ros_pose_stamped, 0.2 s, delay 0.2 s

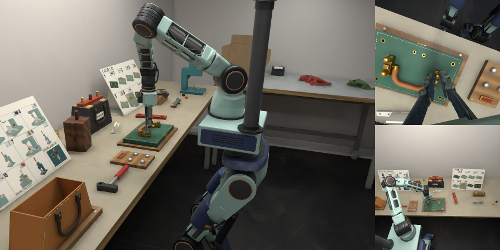R 417 -113 77, 0 0 -100, -60 80 0, 16. Base. Camera -178 1207 638, 27 -90 -35, -95 -30 4
pose: {position: {x: 0.4166, y: -0.1125, z: 0.0771}, orientation: {x: -0.315, y: 0.949, z: 0.002, w: 0.000}}
gripper: {position: 0.0156}
base: {forward: 0.0000, left: 0.0000, turn_left: 0.000}

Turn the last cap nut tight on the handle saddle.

pose: {position: {x: 0.4166, y: -0.1113, z: 0.0730}, orientation: {x: 0.162, y: 0.987, z: 0.001, w: 0.000}}
gripper: {position: 0.0123}
base: {forward: 0.0000, left: -0.0001, turn_left: 0.000}
